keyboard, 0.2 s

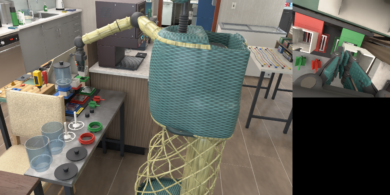R -503 719 1824, -5 99 10, 20 -9 98, 2. Base. Camera 952, 2 46 89, 100 -4 0

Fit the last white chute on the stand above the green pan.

> a1 f6 x2
